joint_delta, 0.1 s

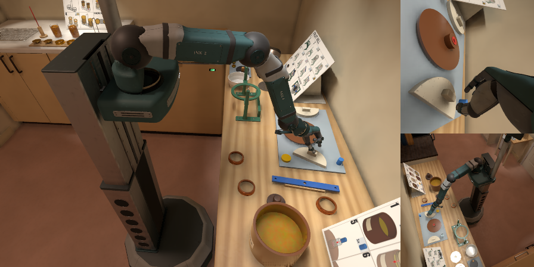R joints -14 91 65 -29 -43, 726 149 79, 46 -31 -83, 68 73 10, 18, tips 15 24 124, 16 70 125, 6 43 73. Torso joints 935. Base. Camera 316 -597 872, -10 71 -70, 99 10 -4

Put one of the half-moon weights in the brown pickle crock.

R494507497494382497t500501501i500498501m500500500 B500500500
